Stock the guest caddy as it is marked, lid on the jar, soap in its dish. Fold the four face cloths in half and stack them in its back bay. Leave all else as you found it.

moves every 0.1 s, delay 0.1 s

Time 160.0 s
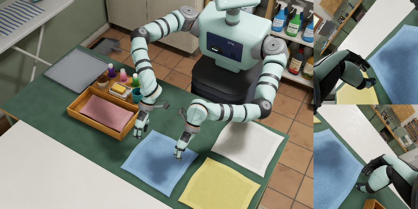C548 R477807477500600500447500415028t512519604i518560606m504560605e474749570 L517807452500600500553500585028t513481604i518441605m503440605e600780490

hold
hold
hold
hold
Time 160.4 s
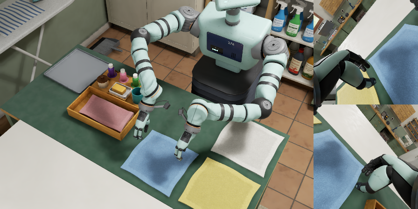C548 R476807477501600500447500415028t512519604i518560606m504560605e474749570 L517807452500600500553500585028t513481604i518441605m503440605e600780490

hold
hold
hold
R499503501t500497500i500503500m500503500 L499503500t500504500i500496500m500496500
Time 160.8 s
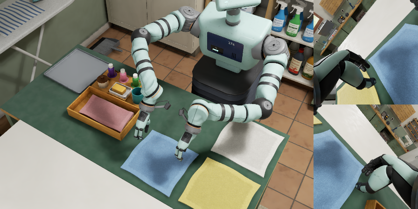C548 R477807477501600500447500415028t512519604i518560606m504560605e475749570 L517807452500600500553500585028t513481604i518441605m503440605e600780490

R498509499500501500500t500491500i500508500m500508500 L497509498500501500500t500508500i500491500m500492500
R496515498i500508500 L496515497t500508501i500492500
R495519497500501501500 L495519495500501500500
R495521497499502501500 L493521495500502500500
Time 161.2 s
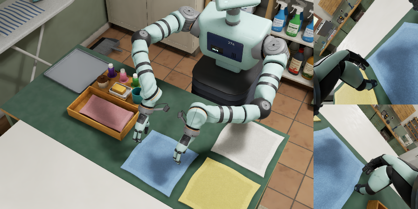C548 R475812476501600500446501416043t512512604i518567606m504567605e476754568 L515812450500600500554500584043t513488604i518433605m503433605e598782492

R496521498499502500500 L493520496
R497519499 L496518497499501501500
R498517499 L498517499
R500515500 L500515499
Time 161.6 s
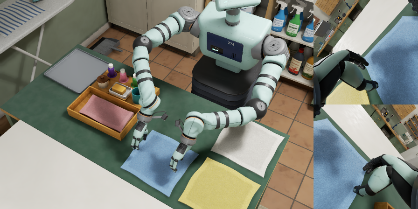C548 R473822474500600500444500417045t512510604i518568606m504568605e477760566 L513822448500600500556500583045t513490605i518432605m503432605e596785494

R500513501 L500513500500500500500
R501511501 L501511502
R501510502 L501510502
R501508502 L501508501
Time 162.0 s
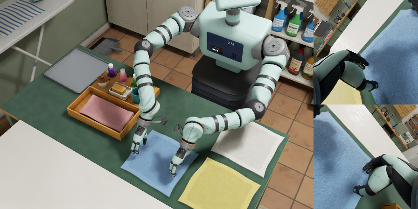C548 R473829474500600500444500417045t512510604i518568606m504568605e478763566 L512828448500600500556500583045t513490605i518432605m503432605e595788495

R501507501 L501507501
R501506501 L501506501
R501504502 L501504501
R500502502
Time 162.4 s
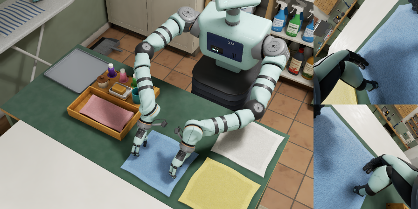C548 R473832474500600500445500417045t512510604i518568606m504568605e478765565 L512832448500600500556500583045t513490605i518432605m503432605e595789496

hold
L501501501
Rt501500501
Rt500504501i500497500m499498501 Lt500496499i500503500m500502500
R501500501t500506500i500495500m500495500 L501500501t500494499i500505500m500504500
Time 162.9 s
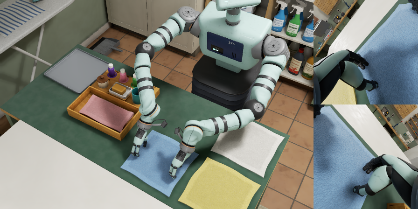C548 R473832474500600499445499417045t513511605i518568606m504568605e478766565 L512832448500600500556500583044t513489605i518432605m503432605e595789496

Rt500505500 Lt500494500
Rt500505500i500495500m500495500 Lt500495500i500505500m500504500
Rt500505500i500494500m500495500 Li500505500m500504500
Ri500494500m500495500 Lt500496500i500505500m500504500
